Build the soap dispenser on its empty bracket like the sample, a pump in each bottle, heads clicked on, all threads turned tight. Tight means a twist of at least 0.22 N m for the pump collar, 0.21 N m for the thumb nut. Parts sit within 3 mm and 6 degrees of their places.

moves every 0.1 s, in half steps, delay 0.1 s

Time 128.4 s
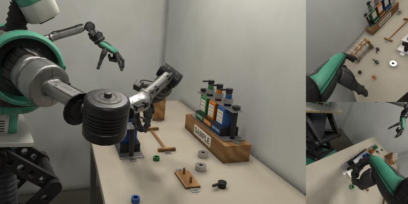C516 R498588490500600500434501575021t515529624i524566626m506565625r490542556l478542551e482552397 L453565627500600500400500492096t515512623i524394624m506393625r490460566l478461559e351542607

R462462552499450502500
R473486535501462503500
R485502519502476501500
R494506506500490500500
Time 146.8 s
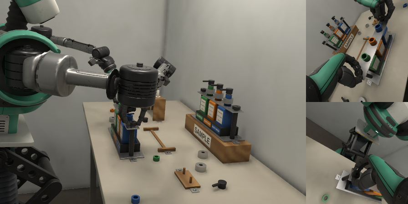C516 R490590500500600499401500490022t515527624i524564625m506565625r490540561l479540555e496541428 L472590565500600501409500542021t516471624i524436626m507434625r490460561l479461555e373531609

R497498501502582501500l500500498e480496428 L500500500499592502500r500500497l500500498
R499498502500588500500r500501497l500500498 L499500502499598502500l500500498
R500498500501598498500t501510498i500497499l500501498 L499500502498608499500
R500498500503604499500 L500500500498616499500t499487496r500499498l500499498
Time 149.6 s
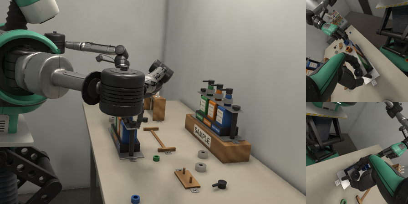C516 R490590500500600500419500559038t515520625i523574625m506573625r490541564l479539558e489540406 L472590565499600501468499595038t515480624i524427625m507427625r490460563l479461558e389537607

R500500500500410500500e529500578 L498500499499400497500r500500502e434480507
R501500498498414499500 L499498497499406497500r500500502
R501500498498418499500 L499498497499412497500
R500500500498422499500t500503500i500498500m500498500 L499498497500414500500t500498500i500501500m500501500
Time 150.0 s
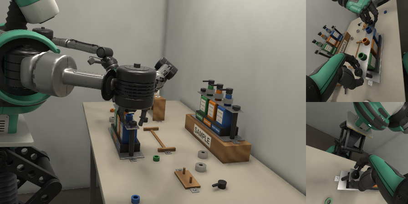C516 R490590500499600500400499496038t515520625i523574625m506573625r490540566l478539560e495541423 L472590565500600500413500549038t515480624i524427625m507427625r490460565l478461560e374533610

R500500500498432499500t500506500i500492500m500492500e508494550 L501498498500422500500t500492500i500507500m500507500
R500500500498444499500m500495500e506484539 L503498499501434498500t500498500i500505500m500501500
R501500498498464499500t500505500m500495500 L500500500501458498500t500495499i499502500m499502499l501499499
Rt499501500e501482510 L500498500500482500500t500497500i500502500m500503500l501500500
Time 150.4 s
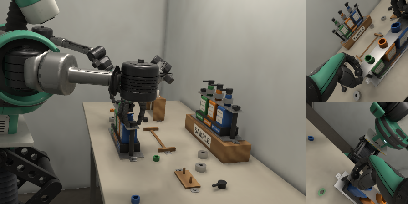C516 R490590500499600500412500452027t516525625i523566626m506568625r490540566l478539560e497540434 L472590565500600500400500500029t515475624i524432625m507430625r490460566l478461560e374531609

Rt500505499i500498499m500498499r500500499l501500499 Lt500496500i500504500
R500498500501502498500t500509498i500496499m500496499r500500497l501500497 Lt499497500m500504500
R500500500501518498500t500511497m500496498 L498500499500520500500t500499500i499500500m500501500
R498500499500538500500t500507498m500497499r500500497l501500497 L498500499500544500500t500494499i499502500m500503499r500500499l500500499e488498500
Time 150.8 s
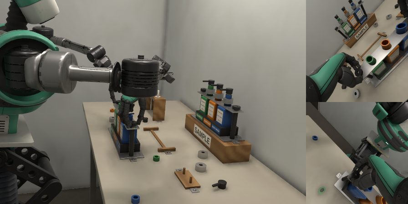C516 R490590500500600500413500451023t516527624i523564625m506566625r490540564l479539558e497538435 L472590565500600500400500497024t515473624i524434626m507433625r490460566l479461560e375531609

R497500501500556500500t501508498m500496498r500500497l501500497 L498500499500566500500t501489497i499505499m500505498r500500497l500500497
R497498501502570501500r500500497 L498500499500580500500t501486496i500507498m499507497l501500497
R497498501502578501500t501509498i499496499m500495499r500500497l500500498 L499500502498586499500t500488496r500500497
R498498499500582500500t501510498r500500497l500500498 L500500500499590502500t500487496i499506498m500508497r500500497l501499497
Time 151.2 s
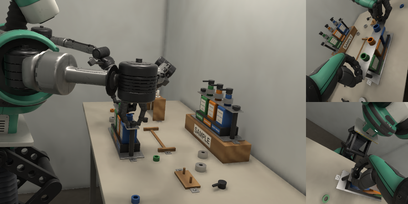C516 R490590500500600500400500493022t515527624i524564625m506565625r490540561l479539555e496539427 L472590565500600501411499545021t516470624i524435625m506433625r490460563l479461557e373532609

R500498500501584498500 L500500500500592500500m500508498
R500500500501590498500r500501498l500501498 L500500500500600500500t499487497r500500497l500500498
R500500500503598499500e465492418 L500498500499610502500m500507498r500499497l500500498
R500500500502604501500 L503500499499616502500
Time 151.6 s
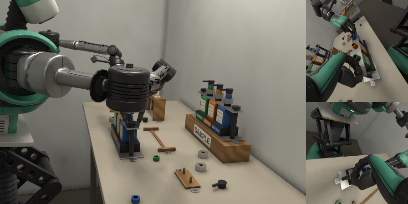C516 R490590500500600499416501554022t515527624i523563625m506565625r491540558l479540552e492540412 L472590565500600501461499592020t517471624i523435625m506434625r490460560l479461554e382536609

R500498500502606501500t502511497m500495498r499501499l500501499 L501500498499618502500e604508464
R501498498503604499500t502510498 L501498498499616502500t498487496i500505499r500499498l500499498
R501498498503600499500l500501499 L501498498501612503500e592496452
R501498498503590499500t501512497i499494498m500493497r500501499 L500498496502600501500
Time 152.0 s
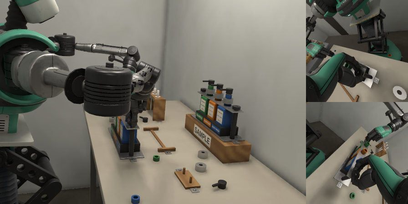C516 R490590500500600500477500597022t516528624i524564625m506566625r490541557l478541551e483538396 L472590565500600499543500591021t517471624i524436625m506435625r490459557l479460552e402538602

R503498499502570501500t501513496i499493498 L500498496502582501500t497486496r499499499l500499499
R503498499500548500500r500502499 L499498497502558501500
Rt501510497i499494499m499494498 L499498497502528501500
Rt501509498i499495499
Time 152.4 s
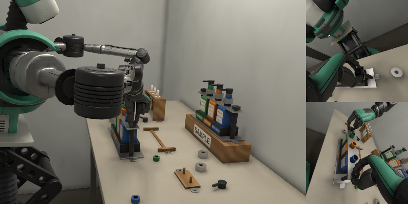C516 R490591500500600500522500598021t516528624i524564625m507565625r490543556l478541551e479538392 L472590565500600499582500557021t517471624i524436625m506435625r490458556l478459551e414538595

R501498498500502500500t501511497
Rt501512497i499494498m500493498
R501498498500500500500t501513497 Lt496486496m500506498r500499499
Rt500507499i499496499m500496499 Lt497492498i499502499m500503499r500499500
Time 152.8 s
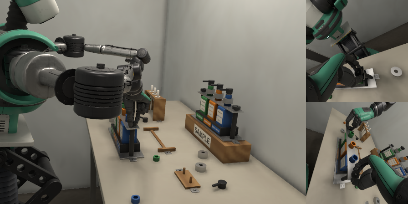C516 R490590500500600500523500597021t516528624i524564625m506565625r490543556l478541551e479538392 L472590565500600499582500557021t517471624i524436625m506435625r490458556l478459551e415538595

Rt500501500i500499500m499500500 Lt500499500i500501500m500501500r500501500
R502498497t500499500i500501500m500501500 Lt500501500i500499500m500499500r500501500
Rt500499500i500502500m500502500 Lt500501500i500498500m500498500
R501500498500490500500t500498500i500502500m500502500 L499498497502492501500t499501500i500497500m500497500
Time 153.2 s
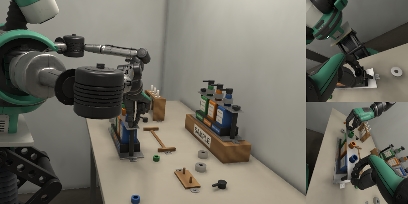C516 R490590500500600500523500597024t516526625i524565625m506566626r490543556l478541551e479538392 L472590565500600499582500557024t518473625i524435625m506434625r490459556l478459551e415538595

R500500500500472500500t500497500i500502500m500503500 L500500500502474501500t499502500i500497500m500497500e486494510
R498500499500448500500t499494500i500507500m500506500r500499502l500499502 L500500500502450501500t498506499i500494500m500494500r500500503l500500502
R498500499497424501500i500507500r500500504l500498505e517496518 L499500502503428499500t497507499r500501504l500501503
R499500502497408501500t499497500i500505500r500499504l500499504 L497500501501412498500t498504500i500496500r500501507l501502506
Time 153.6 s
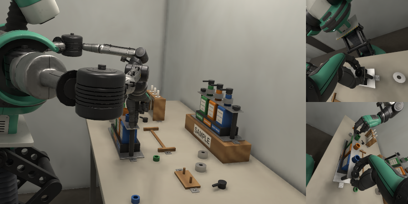C516 R490590499500600500496500600033t516522625i524571626m506571626r490542557l478541552e480538392 L472590565500600500565500576033t517477624i524430625m506429625r490459557l478459552e412537597

R499500502500400500500r500498506 L496500502501402498500i500498500l500501504
R497502501500396500500r500498505l501500502 L496502502500398500500r500501503l500500502e412500541
R499498502500392500500r500500503e545504579 L499498502498396499500r500500502l500500502
R500498500499392502500r500500502l500500502 L500498500499396497500r500500502
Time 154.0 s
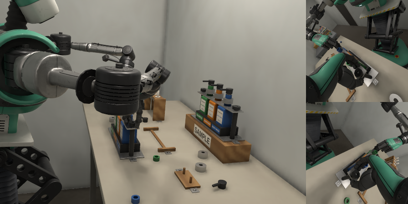C516 R490591500500600500430500571038t515520625i524574626m506573626r490540564l478540556e487539403 L472590565499600501499499600038t515480625i524427625m506427625r490460563l478460556e397537605

R500498500500394500500r500500502l500500502 L500498500501396498500r500500502
R498502499498396499500e530500590 L497500501501398498500r500500502l501500502
R501500498498402499500l500500502 L498498499499404497500
R501500498498408499500t500502500i500498500m500498500l501499502 L498498499499410497500e456476502
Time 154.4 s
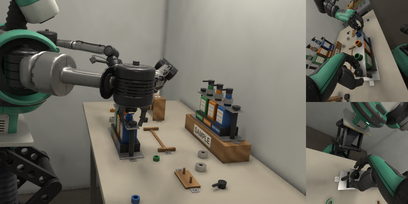C516 R490590500500600501400500502038t515520625i524574626m506573626r490541566l478540558e495540421 L472590566499600501431499572038t515480625i524427625m506427625r490460566l479461559e379535609

R501500498498426499500t500506500i500492500m500494500 L499498497501414498500
R501500498498446499500i500494500 L499498497500414500500
R501500498498464499500t500505500i500494500m500494500 L499498497498422499500t500494500i500504500m500505500e506508499
R500500500499482497500t500502500i500495500m500495500e501492513 L501498498501436498500t500489500i500510500m500510500
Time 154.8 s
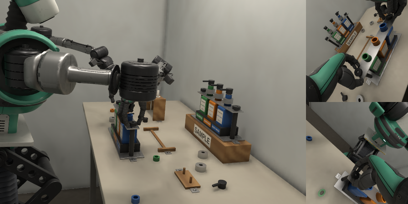C516 R490590500499600501411499454028t516525625i524567626m506568626r490541566l479539560e497539433 L472590565499600500402499518038t515480625i524427625m506427625r490460566l479460559e373531609

Rt500504499i499498499m500498499l500500499 L502500501501454498500t500496499i500501500m500502499
Rt500509498i499497499m500498498r500500497l500500498 Lt500492498i499503499m500503498r500500498l500500498
R498500499500510500500t500510498i499497499m500497498l501500497 L498500499500494500500t501489497i499503499m500504498r500500497
R500498500500528500500t500510497i500495499m500495498r500500497 Lt501487497i499506499m500506499l501500497
